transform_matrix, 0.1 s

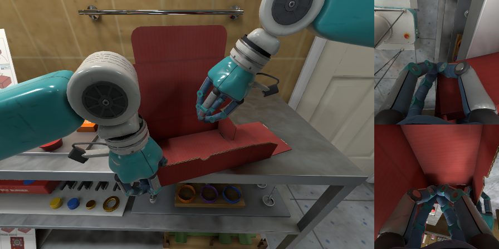R 460 -40 880, 15 44 -89, -79 59 16, 2, tips 0 -7 124, 8 0 125, 0 8 124, -9 0 124. L 353 79 777, 7 -5 -100, 67 75 0, 0, tips 0 7 121, 4 0 120, 0 -6 121, -18 0 119. Base. Head 0 34. Camera 165 0 1057, 82 0 -57, 0 -100 0
right matrix: -0.589 -0.794 0.150 0.460 -0.680 0.587 0.440 -0.040 -0.437 0.157 -0.886 0.880; gripper: 0.002; thumb: 0.000 -0.007 0.124; index: 0.008 0.000 0.125; middle: 0.000 0.008 0.124; ring: -0.009 0.000 0.124
left matrix: -0.742 0.667 0.066 0.353 0.665 0.745 -0.055 0.079 -0.086 0.003 -0.996 0.777; gripper: 0.000; thumb: 0.000 0.007 0.121; index: 0.004 0.000 0.120; middle: 0.000 -0.006 0.121; ring: -0.018 0.000 0.119
base: 0.000 0.000 0.000
head: -0.001 0.600

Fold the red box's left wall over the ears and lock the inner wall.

right matrix: -0.571 -0.811 0.124 0.457 -0.595 0.513 0.619 0.008 -0.566 0.280 -0.776 0.881; gripper: 0.000; thumb: 0.000 -0.001 0.121; index: -0.002 0.000 0.120; middle: 0.000 0.000 0.120; ring: -0.002 0.000 0.120
left matrix: -0.743 0.666 0.066 0.354 0.664 0.746 -0.055 0.079 -0.086 0.003 -0.996 0.776; thumb: 0.000 -0.004 0.115; index: -0.011 0.000 0.111; middle: 0.000 0.010 0.111; ring: -0.014 0.006 0.118
base: 0.000 0.000 0.001
